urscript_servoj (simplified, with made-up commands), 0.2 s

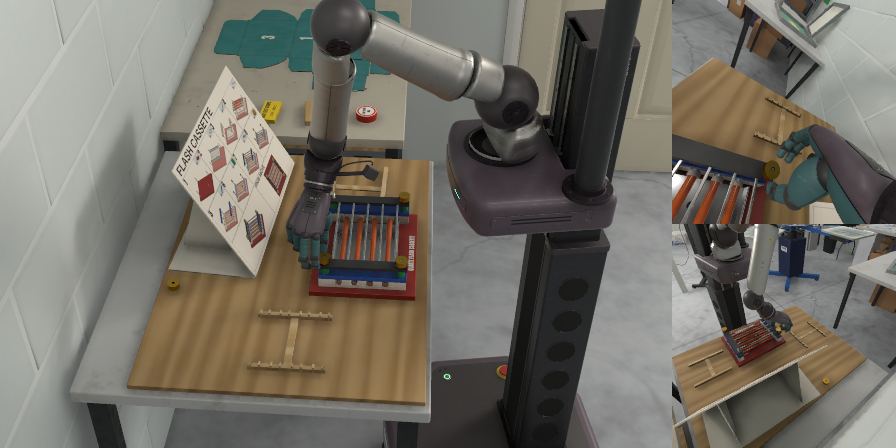R joints -5 60 -27 116 -83 -59 15, 414 -4 102, 0 0 -100, 42 91 0, 36, tips 19 21 125, 24 71 125, 6 72 125, -10 40 66, -21 39 60. Torso joints 799. Base. Camera 482 1424 1345, -6 -77 -63, -100 9 -1
servoj([-0.0894, 1.0473, -0.4705, 2.0331, -1.4487, -1.0217, 0.2562])
rq_move(159)
set_thumb([0.019, 0.021, 0.125])
set_index([0.024, 0.071, 0.125])
set_middle([0.006, 0.072, 0.125])
set_ring([-0.010, 0.040, 0.066])
set_little([-0.021, 0.039, 0.060])
set_torso([0.799])
set_base([0.000, 0.000, 0.0000])

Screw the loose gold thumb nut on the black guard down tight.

servoj([-0.0781, 1.0447, -0.4712, 2.0816, -1.4304, -1.0293, 0.1977])
rq_move(161)
set_thumb([0.015, 0.022, 0.124])
set_little([-0.021, 0.040, 0.059])
set_base([0.000, 0.000, -0.0001])
